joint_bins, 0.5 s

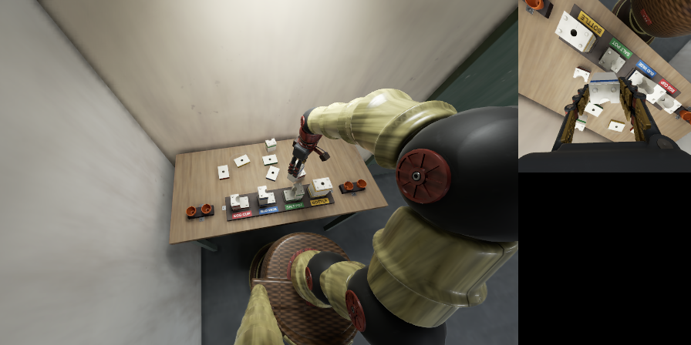R joints -6 -8 30 112 -1 46 -44, 449 40 1060, 0 -1 -100, -77 64 -1, 57. Torso joints 249. Camera 41 195 1723, 49 2 -87, 5 -100 0

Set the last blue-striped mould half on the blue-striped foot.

106 118 130 140 128 123 77 96 128
